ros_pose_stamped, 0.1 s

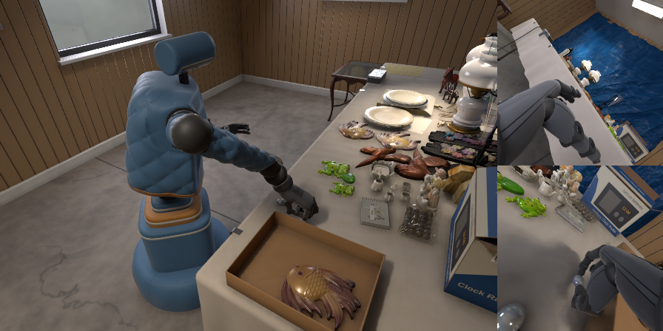R 459 -487 759, 0 0 -100, 84 -54 0, 8, tips 18 29 107, 25 63 109, 6 44 68, -13 42 60. L 387 273 702, 33 -93 17, -93 -35 -9, 96, tips 17 13 122, 29 -106 123, 6 -107 125, -18 -107 121. Camera 159 -1148 1455, 16 81 -56, 98 -21 -3
right_pose: {position: {x: 0.4586, y: -0.4871, z: 0.7595}, orientation: {x: -0.878, y: -0.479, z: -0.001, w: 0.000}}
right_gripper: {position: 0.0076}
right_thumb: {thumb_x: 0.0177, thumb_y: 0.0294, thumb_z: 0.1073}
right_index: {index_x: 0.0254, index_y: 0.0628, index_z: 0.1086}
right_middle: {middle_x: 0.0056, middle_y: 0.0441, middle_z: 0.0683}
right_ring: {ring_x: -0.0134, ring_y: 0.0419, ring_z: 0.0600}
left_pose: {position: {x: 0.3870, y: 0.2733, z: 0.7016}, orientation: {x: 0.506, y: -0.395, z: 0.646, w: 0.413}}
left_gripper: {position: 0.0960}
left_thumb: {thumb_x: 0.0169, thumb_y: 0.0126, thumb_z: 0.1220}
left_index: {index_x: 0.0291, index_y: -0.1060, index_z: 0.1235}
left_middle: {middle_x: 0.0056, middle_y: -0.1069, middle_z: 0.1246}
left_ring: {ring_x: -0.0180, ring_y: -0.1070, ring_z: 0.1210}

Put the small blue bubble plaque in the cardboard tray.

right_pose: {position: {x: 0.4587, y: -0.4871, z: 0.7626}, orientation: {x: -0.878, y: -0.479, z: 0.000, w: 0.000}}
right_gripper: {position: 0.0050}
right_thumb: {thumb_x: 0.0179, thumb_y: 0.0316, thumb_z: 0.1064}
right_index: {index_x: 0.0255, index_y: 0.0612, index_z: 0.1080}
right_middle: {middle_x: 0.0056, middle_y: 0.0441, middle_z: 0.0684}
right_ring: {ring_x: -0.0134, ring_y: 0.0418, ring_z: 0.0601}
left_pose: {position: {x: 0.3871, y: 0.2735, z: 0.7014}, orientation: {x: 0.506, y: -0.395, z: 0.646, w: 0.413}}
left_index: {index_x: 0.0291, index_y: -0.1059, index_z: 0.1235}
